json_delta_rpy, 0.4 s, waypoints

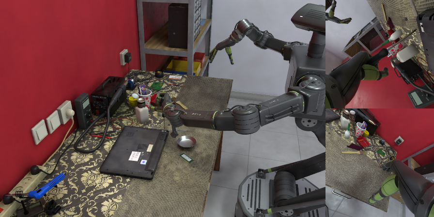R 439 -225 219, 0 0 -100, 100 0 0, 96, tips 15 -12 123, 21 106 124, 4 106 125, -13 107 122, -28 104 102. L 709 213 166, 97 -24 -8, 25 97 3, 0, tips 34 -44 120, 21 -42 64, 6 -40 64, -9 -37 60, -22 -37 55. Camera 285 1382 880, 26 -82 -52, -96 -29 -2

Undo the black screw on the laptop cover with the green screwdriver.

{"right": {"position": {"x": 0.2, "y": -0.5, "z": -0.1}, "rotation": {"roll": 0.0, "pitch": -0.1, "yaw": 0.0}}, "left": {"position": {"x": -4.8, "y": -19.2, "z": 0.7}, "rotation": {"roll": 0.1, "pitch": 0.5, "yaw": -15.4}, "thumb": {"thumb_x": -0.1, "thumb_y": -0.7, "thumb_z": -0.2}, "index": {"index_x": 0.0, "index_y": -1.5, "index_z": -3.5}, "middle": {"middle_x": -0.1, "middle_y": -0.8, "middle_z": -2.3}, "ring": {"ring_x": 0.0, "ring_y": -2.2, "ring_z": -5.2}, "little": {"little_x": 0.9, "little_y": -1.7, "little_z": -3.3}}}
